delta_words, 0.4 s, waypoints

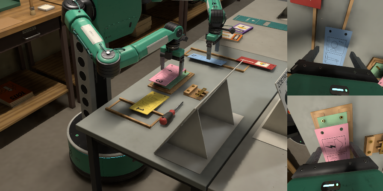R 137 838 1574, 0 100 0, 82 0 -57, 94. L 376 840 1772, 1 100 0, -53 1 -85, 104. Base. Camera 897, 0 53 85, 100 0 0

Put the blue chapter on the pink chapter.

R right 1 down 1 away 1 close 4 L down 4 near 1 tipnear 1 tipleft 1 B500500500
